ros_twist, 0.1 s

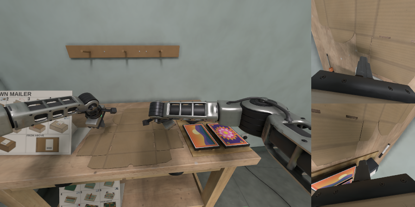R 596 -118 972, 61 -37 -71, 78 45 44, 0. L 628 251 944, 42 8 -90, -90 13 -41, 0. Base. Camera 131 -8 1330, 88 -7 -47, -8 -100 0

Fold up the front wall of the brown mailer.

right_twist: {linear: {x: 0.100, y: -0.010, z: -0.098}, angular: {x: 0.97, y: 0.37, z: -0.41}}
right_gripper: {position: 0.000}
left_twist: {linear: {x: 0.038, y: 0.086, z: -0.071}, angular: {x: -0.38, y: 0.15, z: 0.27}}
left_gripper: {position: 0.000}
cmd_vel: {linear: {x: 0.000, y: 0.000}, angular: {z: 0.00}}
